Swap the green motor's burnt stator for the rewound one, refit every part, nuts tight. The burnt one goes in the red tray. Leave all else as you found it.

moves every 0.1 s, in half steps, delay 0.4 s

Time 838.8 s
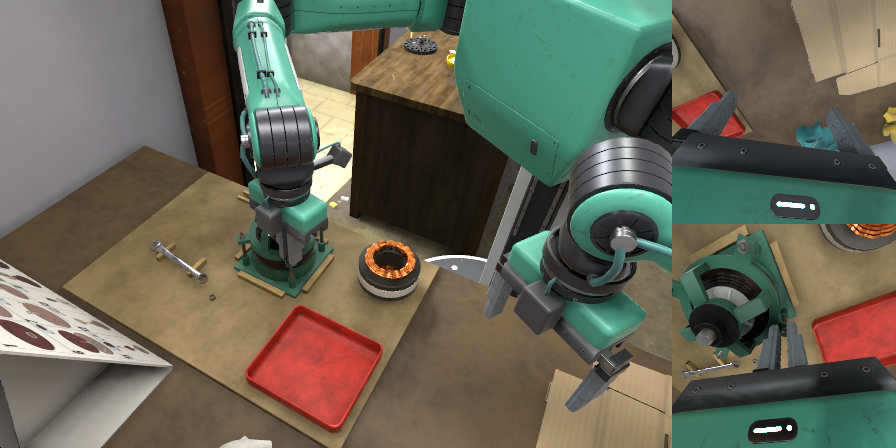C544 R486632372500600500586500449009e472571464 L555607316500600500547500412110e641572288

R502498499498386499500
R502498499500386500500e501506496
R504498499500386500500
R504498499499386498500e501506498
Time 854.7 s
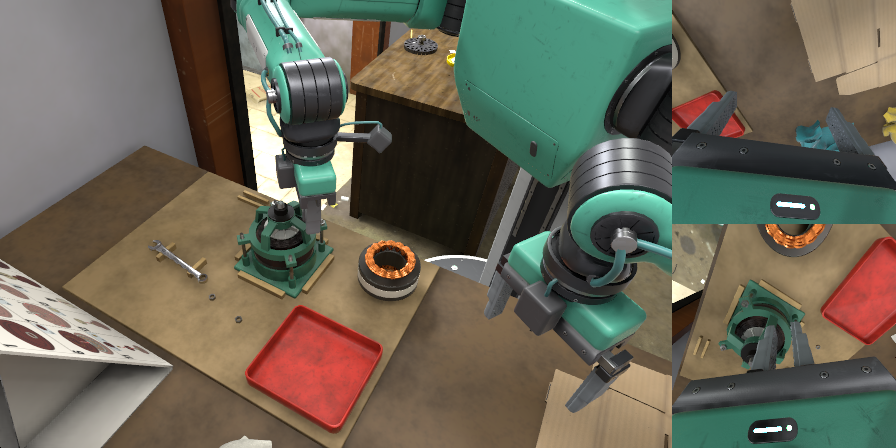C544 R496619382499600500503500400018e470563473 L555607316500600500547500412110e641572288

R498506506500510500500
R501498502
hold
R501502502
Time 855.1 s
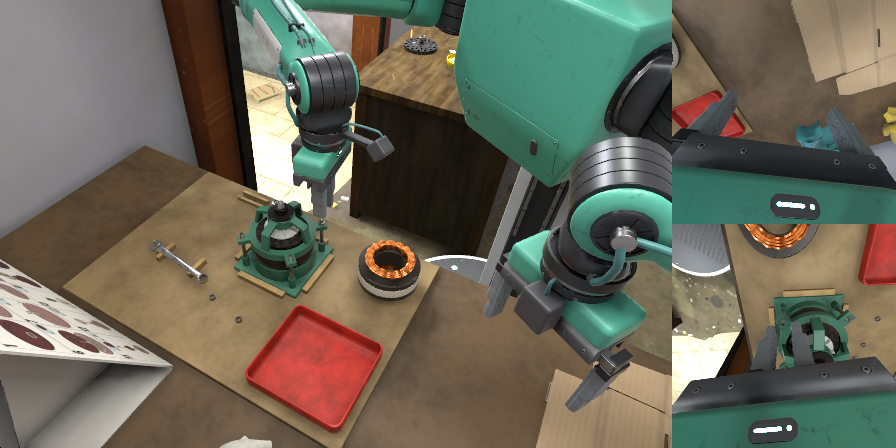C544 R498626392500600500455500411018e468564480 L555607316500600500547500412110e641572288

R501514502
R501528502
R501528502
R501520502
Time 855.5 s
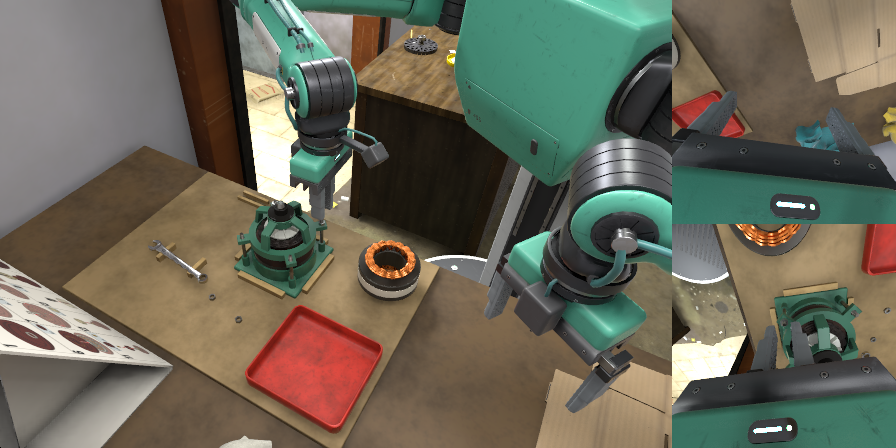C544 R498626392500600500453500412018e468564480 L555607316500600500547500412110e641572288

hold
hold
R501498502500500500490
hold
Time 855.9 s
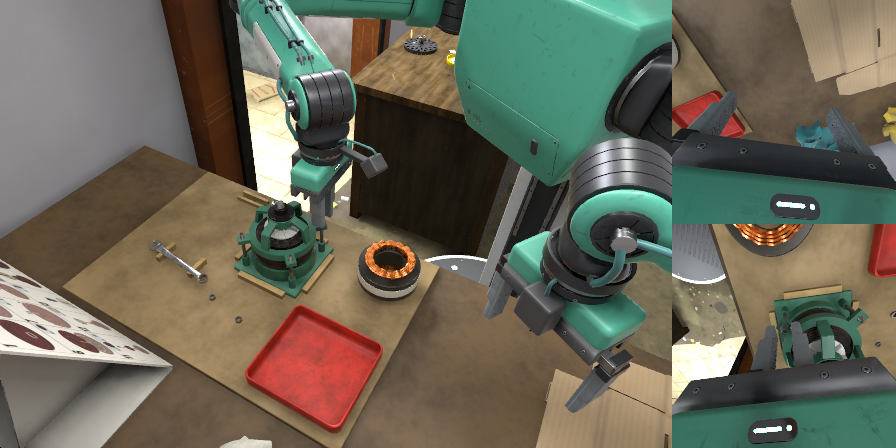C544 R498631392500600500453500412018e468567480 L555607316500600500547500412110e641572288

hold
hold
hold
hold
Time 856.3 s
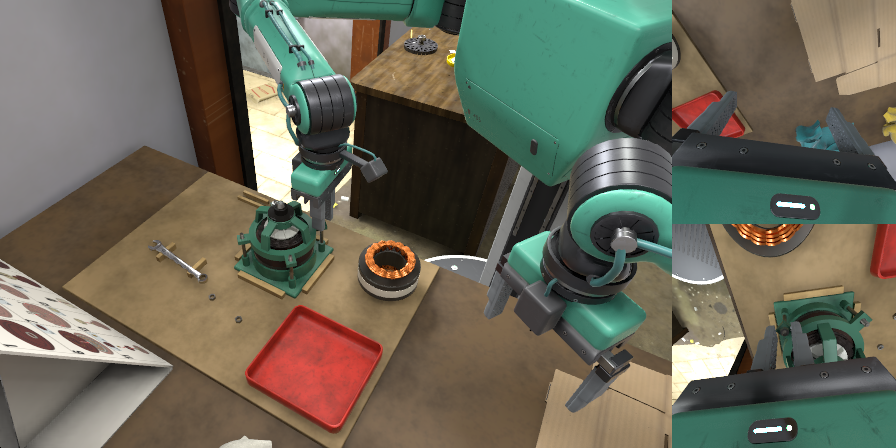C544 R498632392500600500453500412010e468568480 L555607316500600500547500412110e641572288

R501500502500454500500
R501500502500408500500e500504500
R501500502501394498500
R501500502501392498500
R501500502498392499500e500504500
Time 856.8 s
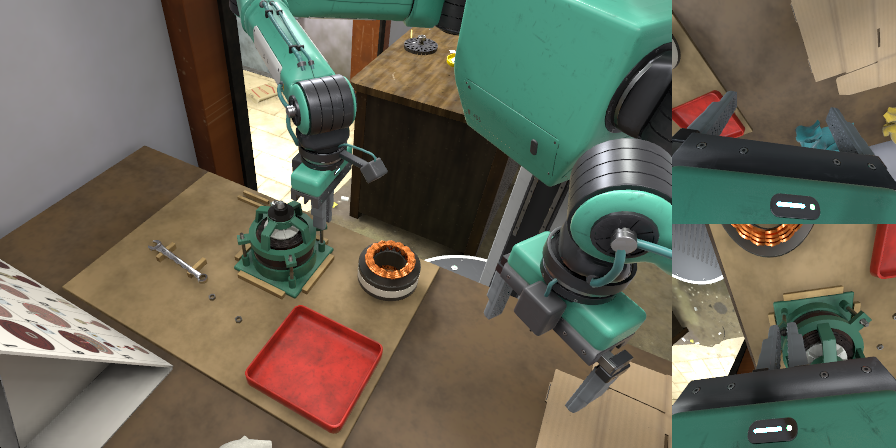C544 R498632392500600500467500406009e468568480 L555607316500600500547500412110e641572288

R502500501498392499500
R502500501500390500500
R502498501500390500500
R502500501500392500500e499506498
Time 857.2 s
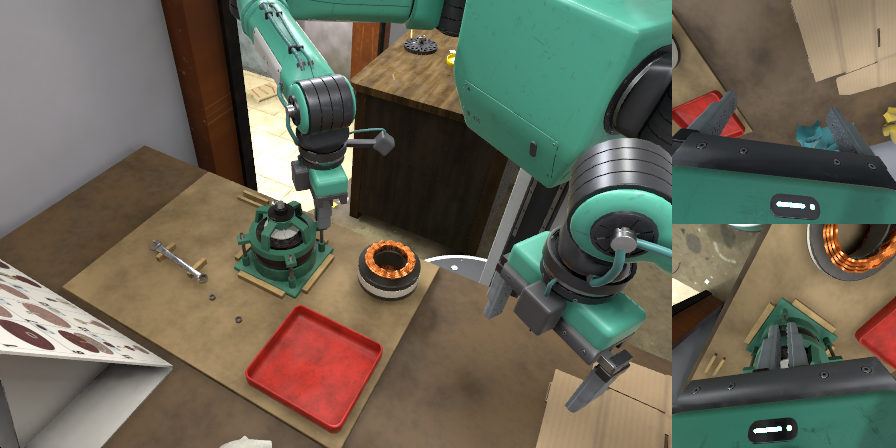C544 R498632392500600500546500411009e468569480 L555607316500600500547500412110e641572288

R502500499501392498500
R502500499499392498500
R504500499498392499500e499506502
R504498499498392499500
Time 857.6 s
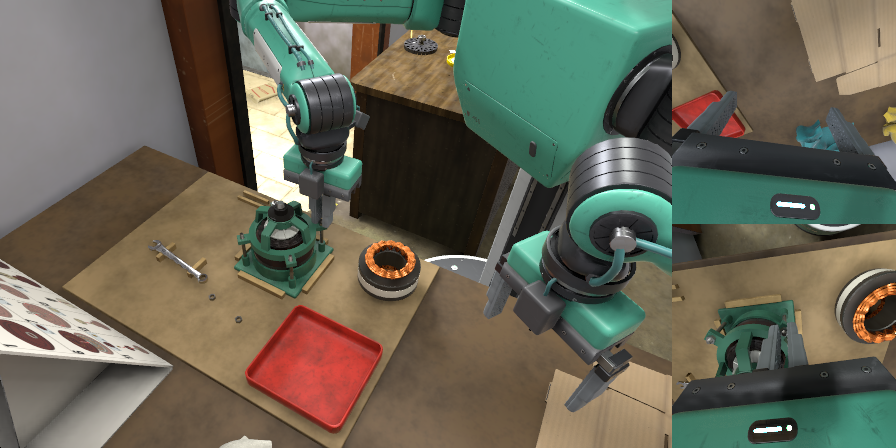C544 R498632392500600500597500474009e467570480 L555607316500600500547500412110e641571288

R504498499501392498500
R504498499501390498500e501502498
R506498500498390499500
R506498500499392498500
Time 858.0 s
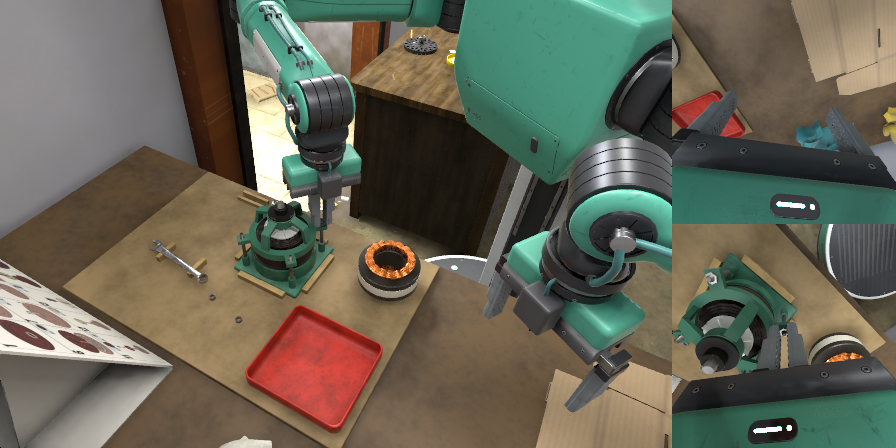C544 R497632392499600500585500553009e467571480 L555607316500600500547500412110e641571288

R506498500499390498500e501502498
R506498502499390498500 Le498492499
R506498502501390498500
R506498502501392498500
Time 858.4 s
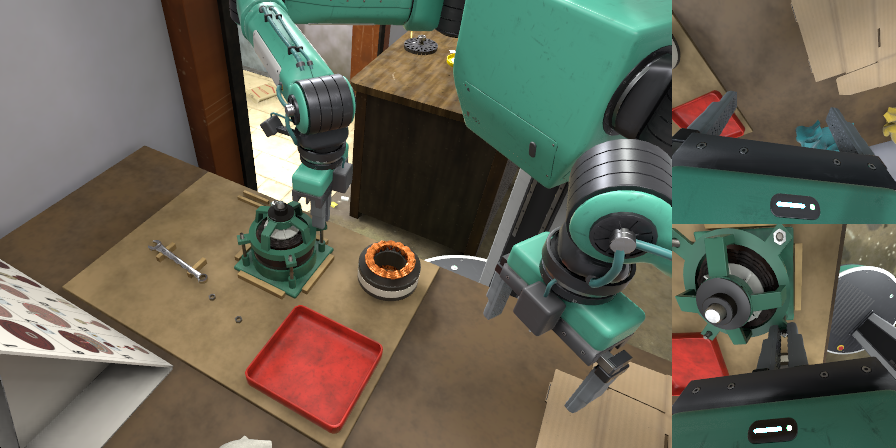C544 R497632392500600500518500598009e467572480 L555607316500600500547500412110e641572288

R506498502499392498500
R506498502499392498500
R505498504501392498500e501502498
R505498504501392498500
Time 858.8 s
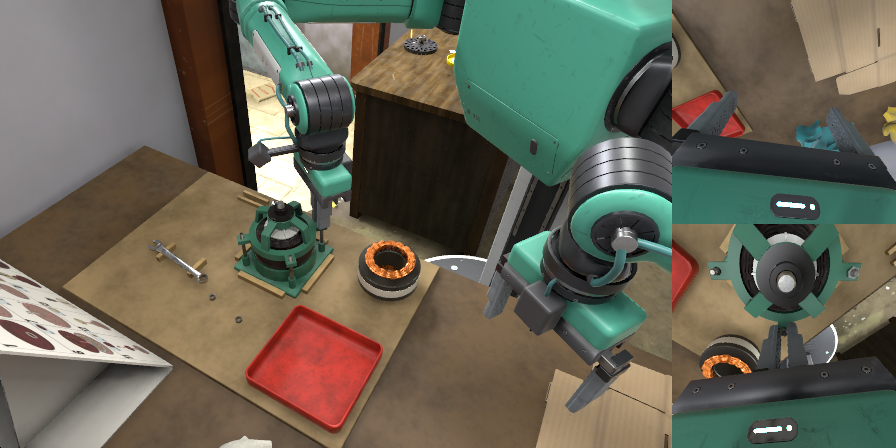C544 R497632392499600500439499579009e467572480 L555607316500600500547500412110e641571288

R505498504501398498500
R503498503499438498500
R503498503498478499500
R503498503500496500500
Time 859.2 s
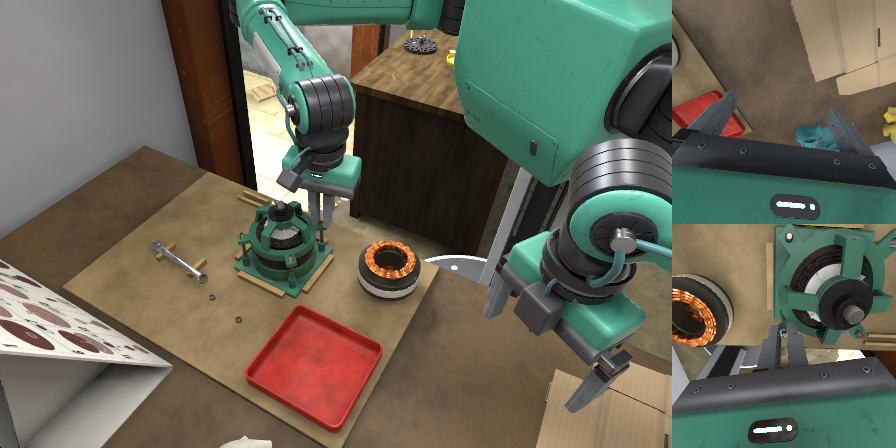C544 R498632391500600500400500509009e467573480 L555607316500600500547500412110e641572288

hold
R503498503501502498508
R503498503500508500500
R501500504500520500500
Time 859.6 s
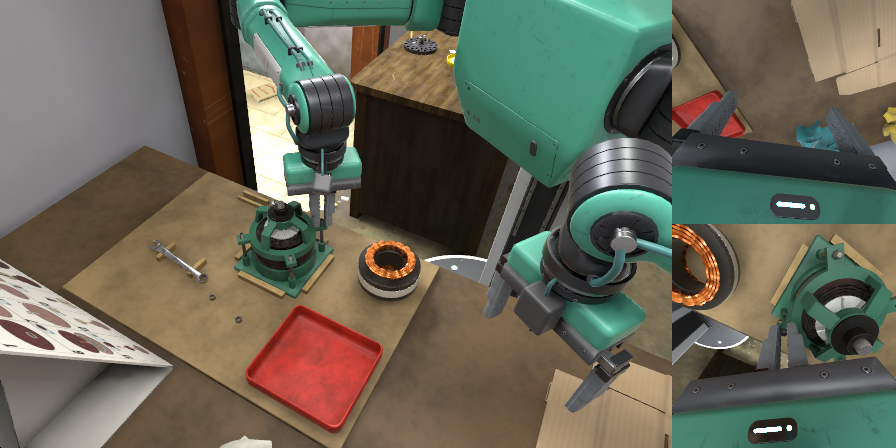C544 R498632391500600499402499481009e467573480 L555607316500600500547500412110e641572288

R499500502500556500500e501494498
R499498502500594500500
R501498502500610500500
R501498502500612500500
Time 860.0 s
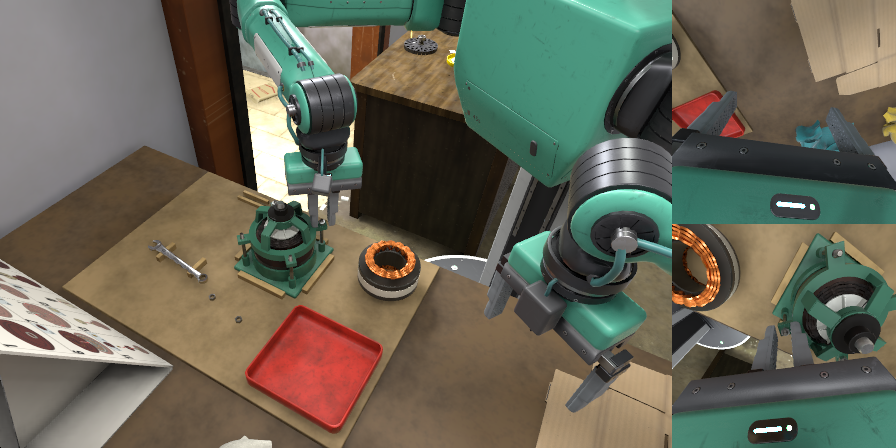C544 R498632392500600500401500485017e467573480 L555607316500600500547500412110e641572288

R499498502499612502500e501494496
R499498502499612502500
R501498502500612500500
R501498504500612500500e501496498
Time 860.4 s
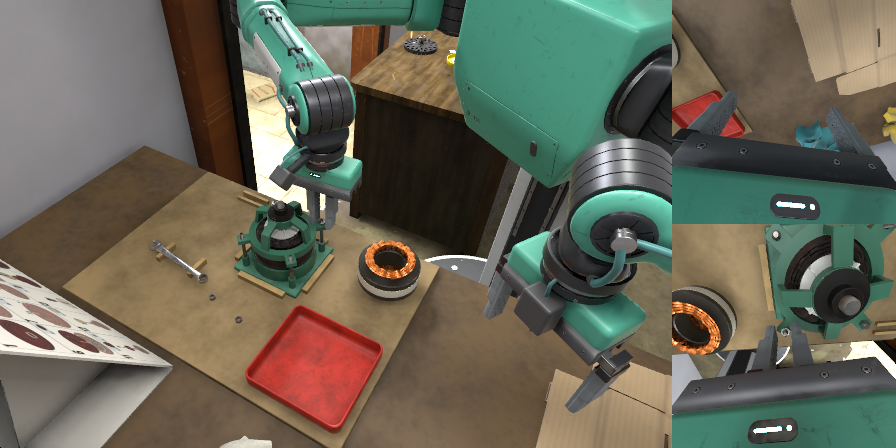C544 R498632392500600500420500561017e467573480 L555607316500600500547500412110e641572288

R501498504500614500500
R501498502499612502500 L501498502
R501500502499612502500
R501498502500612500500e501494498
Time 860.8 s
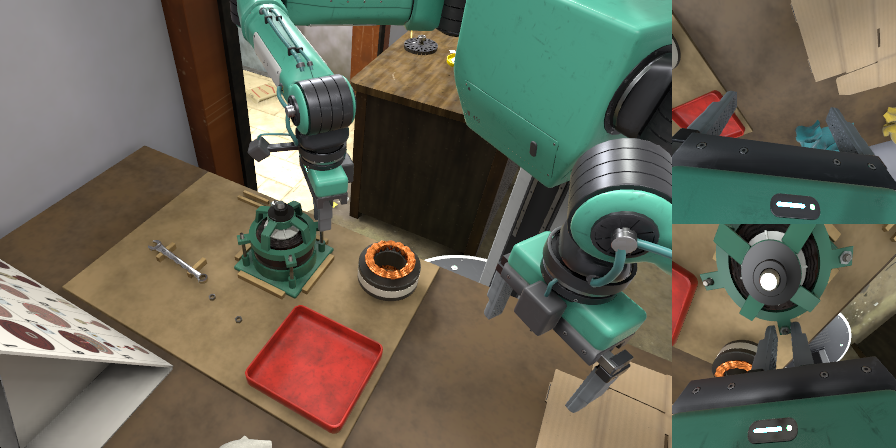C544 R498632392500600500483500599017e467572480 L555607316500600500547500412110e641572288

R501498502500612500500
R501498502500612500500
R501500502500612500500e501498498
R501500502500614500500
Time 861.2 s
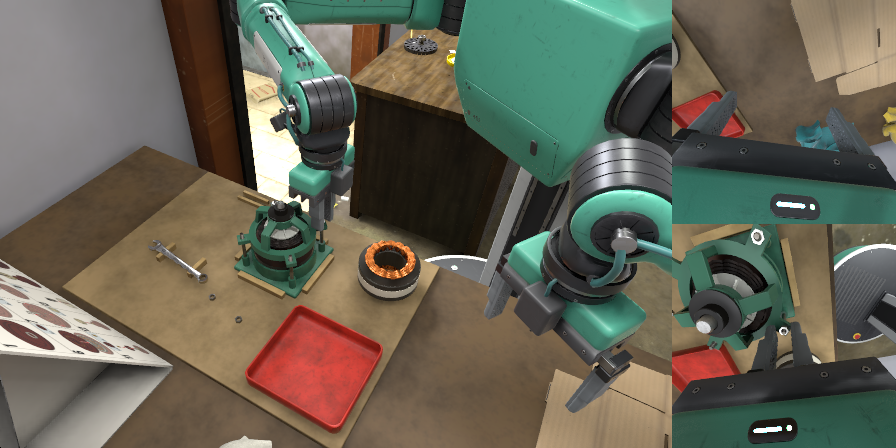C544 R498632392500600500572500570017e467571480 L555607316500600500547500412110e641572288

R501498502500614500500
R501498502500612500500e501496498
R501498502499612502500
R501498502499614502500
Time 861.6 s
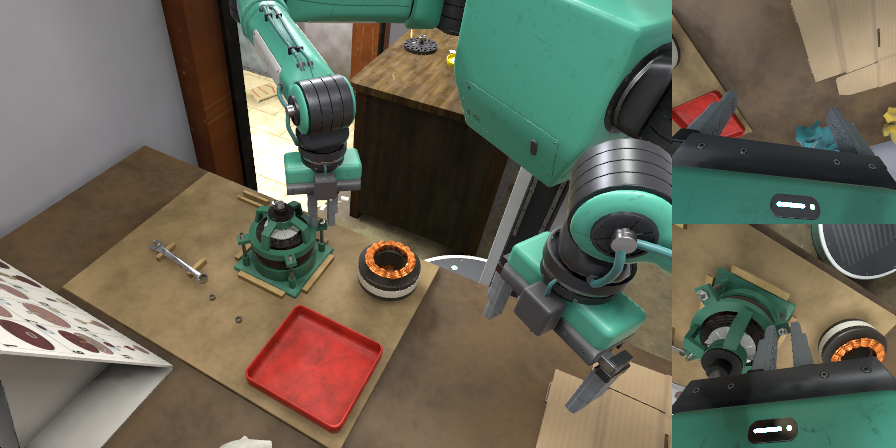C544 R498632392500600500600500491017e467570480 L555607316500600500547500412110e641572288

R501498502500612500500e500496500
R499498504500614500500
R499498502500614500500
R501500502500604500491e500496500
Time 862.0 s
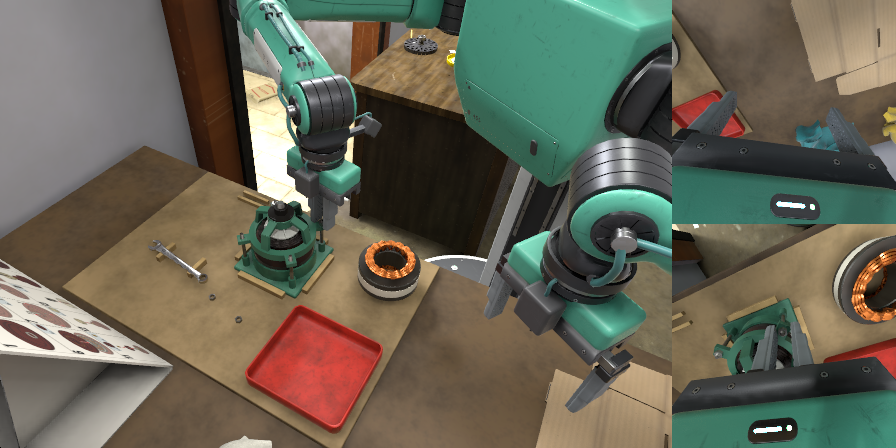C544 R498632392500600500558500419017e467570480 L555607316500600500547500412110e641572288

R501498502499566502500
R501498502499516502500
R501498502498458499500
R501498502499410498500
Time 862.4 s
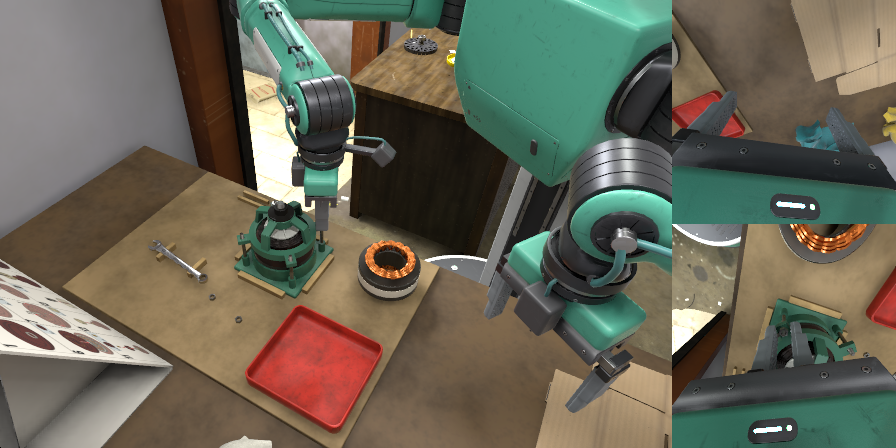C544 R498632392500600500478500402013e468568480 L555607316500600500547500412110e641572288

R501498502500390500497e501502498
R501498502500386500500
R502498501500386500500
R502498501500386500500e498508499
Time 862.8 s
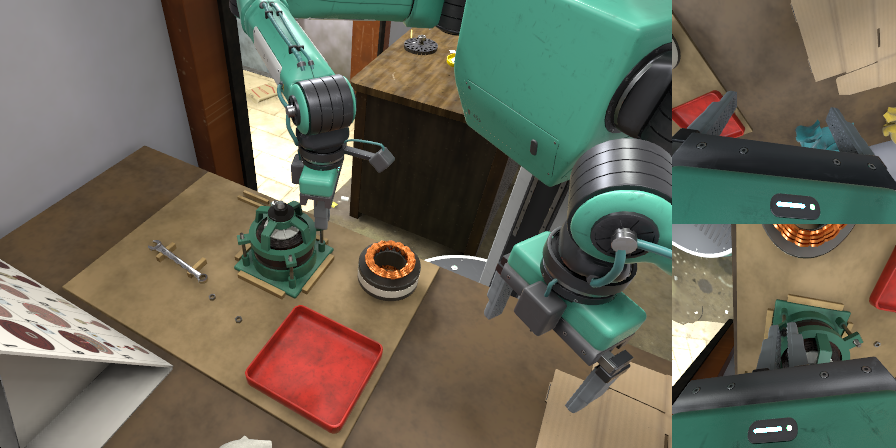C544 R498632392500600500503500400009e467569480 L555607316500600500547500412110e641571288

R502498501500386500500 Le498496499
R502498501500386500500e501500496
R502498501501384498500
R502498501501386498500
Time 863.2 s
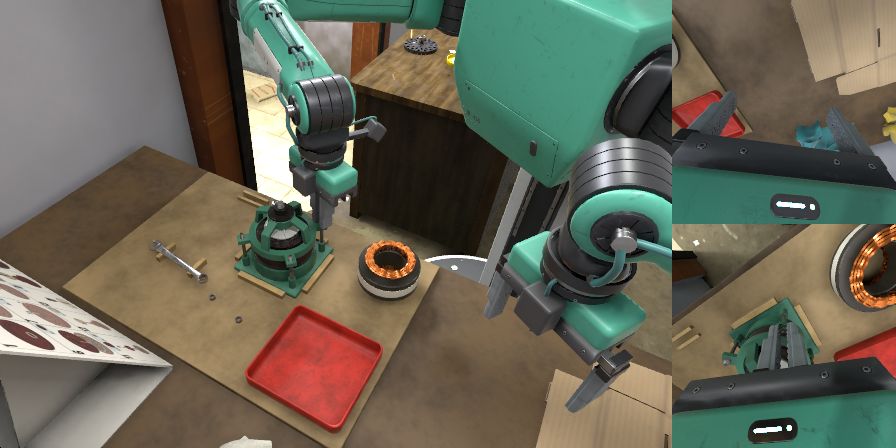C544 R498632392500600500578500438009e467570480 L555607316500600500547500412110e641571288

R502498501498388499500e501504498
R504498499498386499500
R504498499498386499500
R504498499499384498500
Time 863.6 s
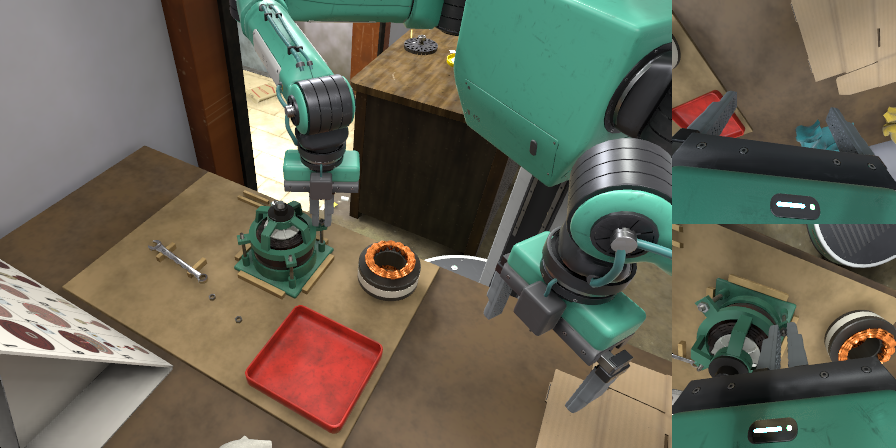C544 R498632392500600501598500520009e467571480 L555607316500600500547500412110e641571288

R504498499501386498500e501500498
R504498501500386500500 Le496500499
R504498501498386499500
R504498501499386498500
